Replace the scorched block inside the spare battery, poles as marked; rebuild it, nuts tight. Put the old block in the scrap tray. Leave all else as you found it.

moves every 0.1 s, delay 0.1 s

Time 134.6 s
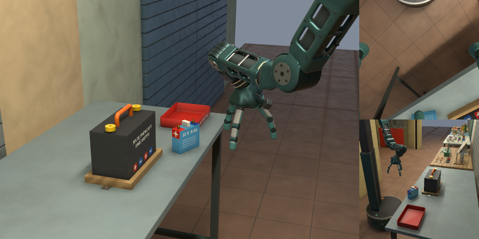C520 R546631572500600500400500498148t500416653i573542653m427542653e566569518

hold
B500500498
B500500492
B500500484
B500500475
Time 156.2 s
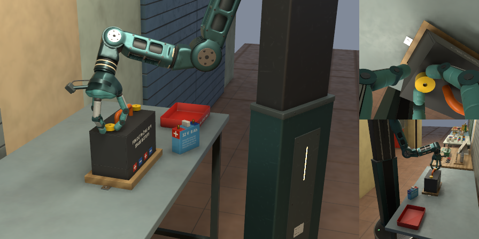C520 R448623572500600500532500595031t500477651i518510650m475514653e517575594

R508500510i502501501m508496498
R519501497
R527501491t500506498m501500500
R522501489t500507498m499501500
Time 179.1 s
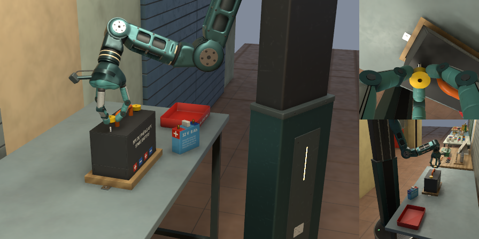C520 R450615570500600500533500595023t500482652i517510652m482510652e518576593

R498510462500507500500i480490489
R498523457500507500500i480490489
R497532458500508500500t500516493i479489488m521488488
R498539463500508500500t500518491i476488485m524486485
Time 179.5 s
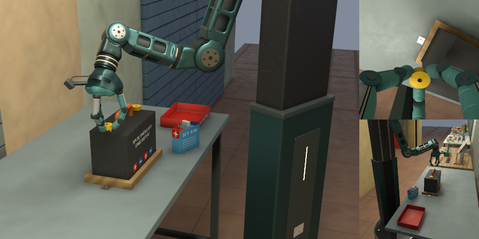C520 R449621554501600500541499591023t500482652i517510652m482510652e518575587

R498543467500508500500t500520490i474487483m526485483
R499547471500508500500t500520489i473486482m527484482
R498548473500509501500i473486483
R498549475499509501500i473486483
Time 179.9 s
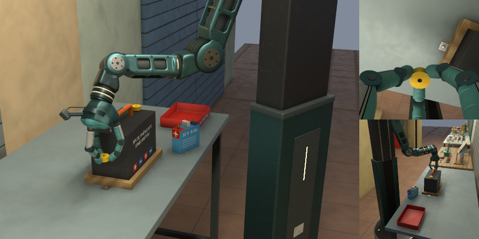C520 R448639540502600501552498585022t500482652i517510652m482510652e515574582

R498547477499508501500i473486483
R499542484500506500500i473487483
R500534492500505500500i473487483
R500523497i473487483
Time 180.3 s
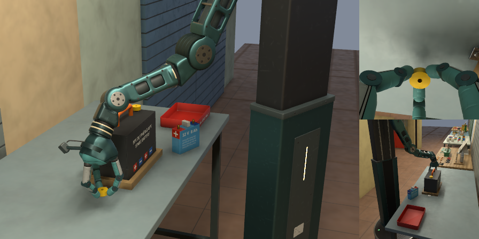C520 R448658532502600501561498579022t500482652i517510652m482510652e507568574

R500514500499501501500i473487483
R500506501i473487483
Rt500514493i479491489m521488488
R500500500i480491489
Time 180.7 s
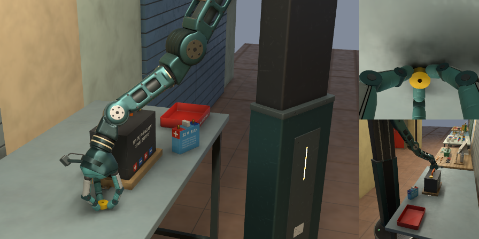C520 R448663532501600501562499578022t500482652i517510652m482510652e504566572

Ri480491489
Ri480491489
Rt500511496i484493493m516491492
Rt500504499i494498498m506497498
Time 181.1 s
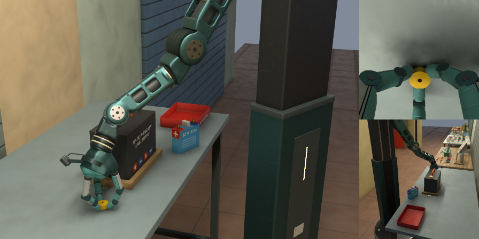C520 R448663532501600500562499578023t500482652i517510652m482510652e504566572

Rt500499500i501500500m499500500
hold
Rt500498499i501501499m499501499
Rt500498499i501501499m498501499
Rt500494500i505503500m495503500
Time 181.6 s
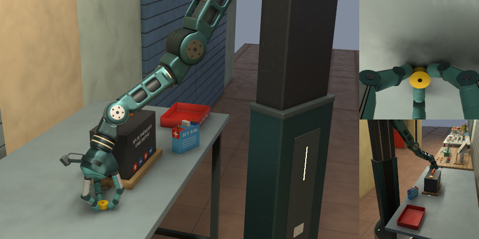C520 R448663532501600500562499578027t500479652i519511652m480511652e504566572

Rt500492500i506504500m493504500
Rm496502500
hold
R500498500
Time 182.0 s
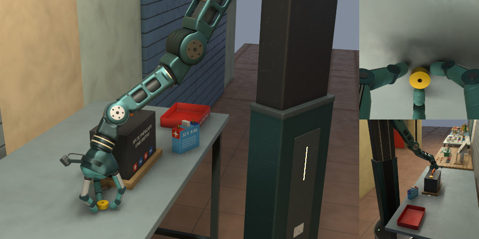C520 R448663532501600500562499578041t500471652i525514652m475515652e504566572

R500491500
R500483500
R501470503
R502460508
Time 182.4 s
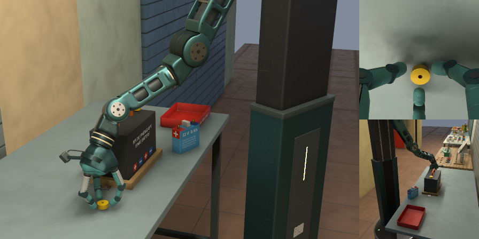C520 R448658532501600500562499578042t500471652i525515652m475515652e510570576

R504454516500501500500
R505452523
R505451527501502499500
R505451527501504499500
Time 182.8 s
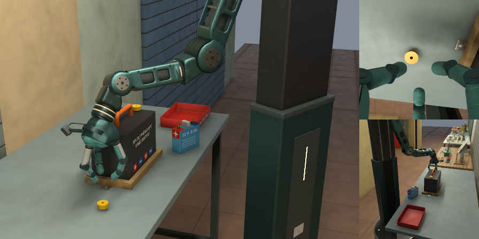C520 R449639539500600500563500578042t500471652i526515652m475515652e519575583

R506452528500505499500
R506453531500506500500
R507458536501508500500
R508463541501510499500
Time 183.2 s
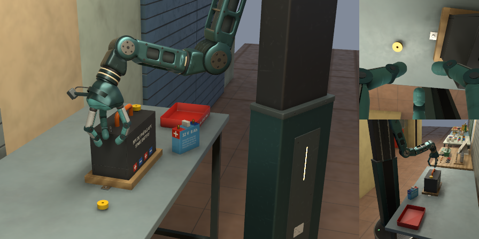C520 R452618551500600500569500572042t500471652i526515652m475515652e524577588

R509471546500512499500
R510478550500513499500
R510487553501515499500
R510494554501517500500
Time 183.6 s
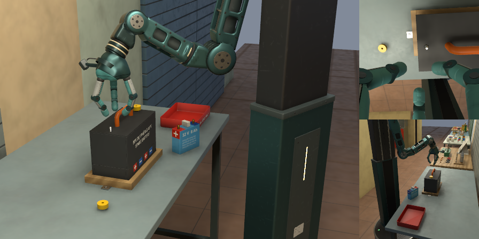C520 R456607571501600499581500559042t500471652i526515652m475515652e529578593

R510499552501519500500
R510500549501519500500
R509501545501519500500
R508501542501519500500
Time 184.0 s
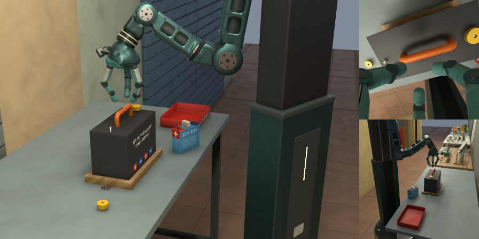C520 R460606593500600500594500535042t500471652i526515652m475515652e536579596

R507502538500520500500
R506502536500519500500
R506504532501518500500
R506506528501517500500
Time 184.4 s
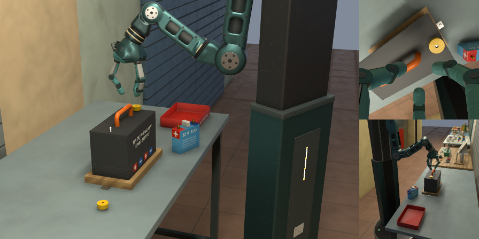C520 R463607609500600499600500507042t500471652i526515652m475515652e538579597

R505511520501514500500
R502515511501509500500
R501523504
R500531501500501500500
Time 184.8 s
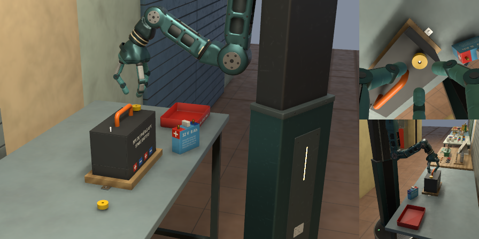C520 R465612616500600500599500489042t500471652i526515652m475515652e541579596

R500529500
R500521500
R500511500
R500504499
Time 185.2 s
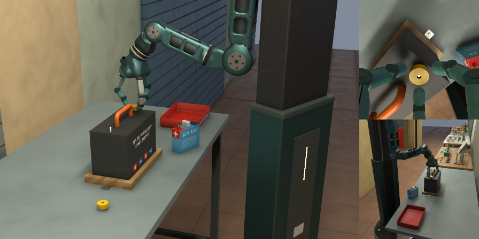C520 R465623616500600500599500489042t500471652i526515652m475515652e544579595

hold
R500500500
Ri499499500m501500500
Rt500506500i494497500m506497500
Rt500511500i490494500m510494500
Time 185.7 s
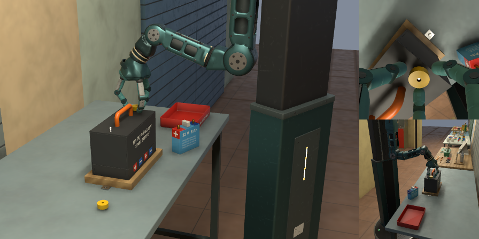C520 R465623616500600500599500489041t500471652i525514652m475514652e544579595

Rt500511500i490494500m510494500
Rt500501500i497498499m503498499
Rt500507496i490494494m511493494
Rt500514492i481489488m520489488
